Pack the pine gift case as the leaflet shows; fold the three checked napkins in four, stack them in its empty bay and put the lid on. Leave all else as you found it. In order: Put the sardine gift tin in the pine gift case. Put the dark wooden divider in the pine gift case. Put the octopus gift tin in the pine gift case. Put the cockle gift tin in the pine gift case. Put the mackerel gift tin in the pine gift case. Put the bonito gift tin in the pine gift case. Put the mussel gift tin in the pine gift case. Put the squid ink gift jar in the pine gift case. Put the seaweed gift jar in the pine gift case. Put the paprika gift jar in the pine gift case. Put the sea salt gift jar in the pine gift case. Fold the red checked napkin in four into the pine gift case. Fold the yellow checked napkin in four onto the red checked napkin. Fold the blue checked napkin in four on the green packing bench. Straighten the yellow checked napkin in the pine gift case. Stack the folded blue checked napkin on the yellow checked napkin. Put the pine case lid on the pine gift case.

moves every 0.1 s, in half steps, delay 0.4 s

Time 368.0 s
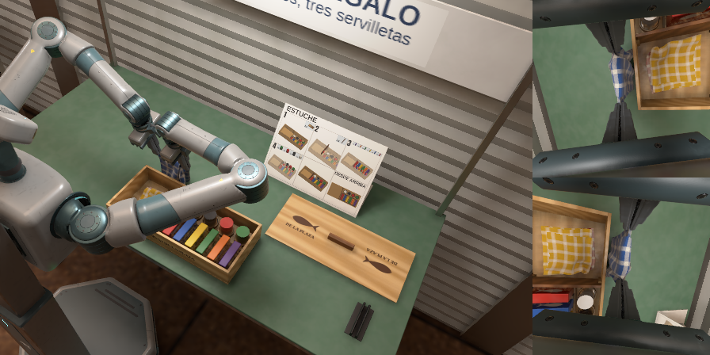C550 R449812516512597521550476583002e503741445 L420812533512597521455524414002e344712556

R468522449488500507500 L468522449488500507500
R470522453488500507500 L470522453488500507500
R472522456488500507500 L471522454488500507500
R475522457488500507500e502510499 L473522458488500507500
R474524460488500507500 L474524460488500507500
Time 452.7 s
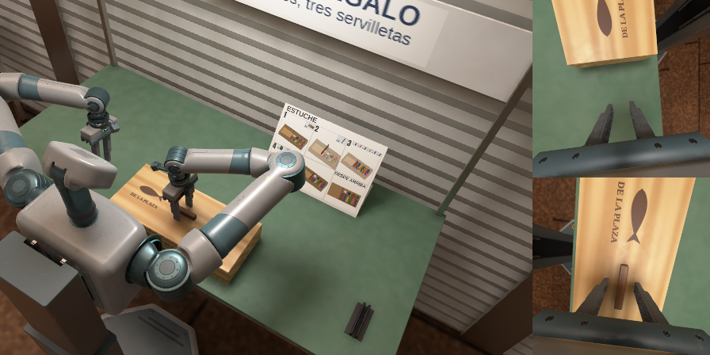C550 R450825475500600500549500587059e531741456 L371819522492598485452483414037e293741526

R524432486
R543442475498500501500
R570456461497500502500
R591468449495500503500
R605476442495500503500
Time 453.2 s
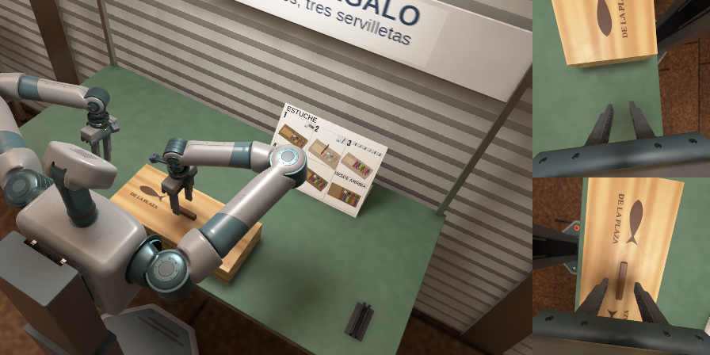C550 R450814475500600500549500587062e531733454 L371819522492598485452483414037e293741526

R610478438495500503500
R610478438495500503500e573512368
R609478438494500501500
R610478438494500501500
R612480438494500501500
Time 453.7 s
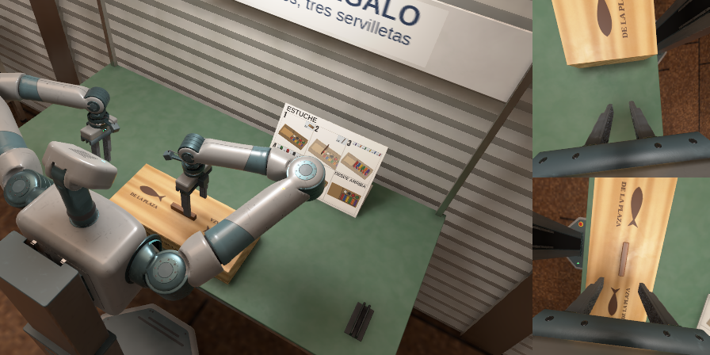C550 R464805468499600498549502587079e543730437 L372819522492598485452483414037e293741526

R612480438494500501500
R612480438494500501500
R612478438494500501500e523522370
R610478438494500501500
R609478440
